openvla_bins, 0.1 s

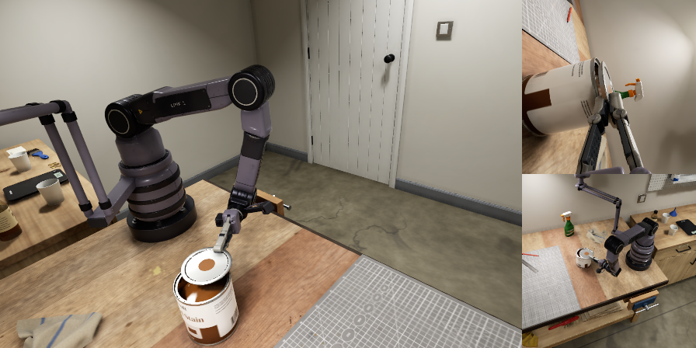R -84 152 638, -19 48 -85, -11 -88 -47, 2. Camera 1418, -11 -88 -46

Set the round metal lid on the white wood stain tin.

128 130 129 128 128 128 0
